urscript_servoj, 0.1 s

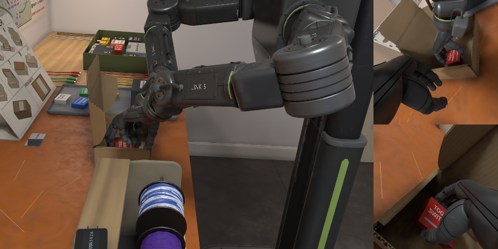R joints 82 9 -116 102 37 -71 105, 462 58 42, 0 -1 -100, 99 13 0, 46, tips 12 10 104, 18 68 106, 3 69 106, -10 68 102, -23 69 92. L joints 103 74 -126 130 67 -28 14, 414 193 130, 5 -7 -100, -64 77 -9, 20, tips 12 -23 104, 18 -55 105, 3 -56 105, -11 -56 102, -23 -58 91. Torso joints 700. Base. Camera 393 1016 563, -8 -90 -42, -99 5 9
servoj([1.4386, 0.1526, -2.0195, 1.7788, 0.6391, -1.2461, 1.8394]) # right
rq_move(111) # right
set_thumb([0.012, 0.010, 0.104]) # right
set_index([0.018, 0.068, 0.106]) # right
set_middle([0.003, 0.069, 0.106]) # right
set_ring([-0.010, 0.068, 0.102]) # right
set_little([-0.023, 0.069, 0.092]) # right
servoj([1.7985, 1.2871, -2.2057, 2.2675, 1.1663, -0.4909, 0.2497]) # left
rq_move(193) # left
set_thumb([0.012, -0.023, 0.104]) # left
set_index([0.018, -0.055, 0.105]) # left
set_middle([0.003, -0.056, 0.105]) # left
set_ring([-0.011, -0.056, 0.102]) # left
set_little([-0.023, -0.058, 0.091]) # left
set_torso([0.700])
set_base([0.000, 0.000, 0.0000])

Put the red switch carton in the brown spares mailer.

servoj([1.3996, 0.1421, -2.0462, 1.7359, 0.5958, -1.2145, 1.8552]) # right
rq_move(158) # right
set_thumb([0.011, 0.025, 0.103]) # right
set_index([0.018, 0.061, 0.105]) # right
set_middle([0.003, 0.064, 0.104]) # right
set_ring([-0.010, 0.066, 0.102]) # right
servoj([1.7994, 1.2878, -2.2060, 2.2676, 1.1690, -0.4909, 0.2476]) # left
rq_move(191) # left
set_thumb([0.012, -0.024, 0.104]) # left
set_index([0.018, -0.056, 0.105]) # left
set_little([-0.023, -0.057, 0.091]) # left
